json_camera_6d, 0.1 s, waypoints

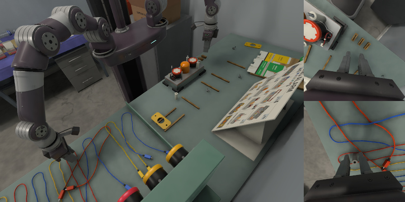R -341 233 632, 13 64 75, 63 54 -57, 29. L 332 -319 902, 13 64 76, 43 -72 54, 26. Base. Camera 618, -13 -64 -75
{"right": {"position": [-0.341, 0.233, 0.632], "rotation": [0.769, -0.547, 0.331, 0.626, 0.537, -0.566], "gripper": 0.029}, "left": {"position": [0.332, -0.319, 0.902], "rotation": [-0.893, -0.256, 0.370, 0.431, -0.722, 0.541], "gripper": 0.026}, "base": [0.000, 0.000, 0.000]}

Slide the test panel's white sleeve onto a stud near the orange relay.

{"right": {"position": [-0.341, 0.233, 0.632], "rotation": [0.765, -0.550, 0.336, 0.631, 0.534, -0.563], "gripper": 0.000}, "left": {"position": [0.331, -0.319, 0.902], "rotation": [-0.891, -0.258, 0.373, 0.435, -0.720, 0.541], "gripper": 0.026}, "base": [0.000, 0.000, 0.000]}
